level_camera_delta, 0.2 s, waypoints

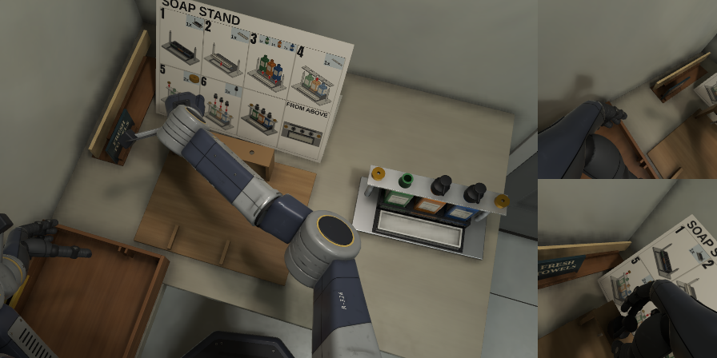R -189 944 468, 0 100 0, -23 0 97, 41, tips 14 19 124, 24 75 125, 6 75 125, -10 40 66, -21 39 60. L -377 875 211, 60 75 30, 75 -39 -53, 96, tips 15 12 123, 21 -106 124, 4 -106 125, -13 -107 122, -28 -104 102. Base. Camera 1072, -1 94 35, 100 1 0

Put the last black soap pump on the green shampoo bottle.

R500511500500500500473t500508500i500489500m500492500r500500500l501500500 L500500500 B500500500
